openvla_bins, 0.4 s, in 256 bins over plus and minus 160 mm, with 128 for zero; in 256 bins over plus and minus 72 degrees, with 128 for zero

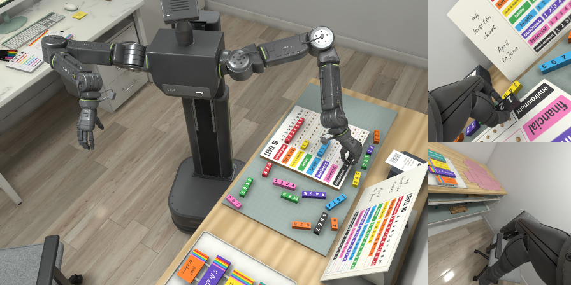R -426 -19 1422, 7 66 75, -21 74 -64, 81, tips 13 -10 103, 18 89 104, 3 90 105, -11 90 102, -24 88 86. L 514 74 1499, 8 67 74, -82 -38 42, 8, tips 13 -24 104, 13 -52 105, 5 -36 59, -8 -30 53, -17 -33 47. Base. Camera 2099, -8 -66 -75

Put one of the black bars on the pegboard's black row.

128 128 128 128 128 128 255 128 128 128 128 128 128 128 128 128 128 128 128 128 128 128 134 117 140 128 128 128 0 128 128 128 128 128 128 128 128 128 128 128 128 128 128 128 128 128 128
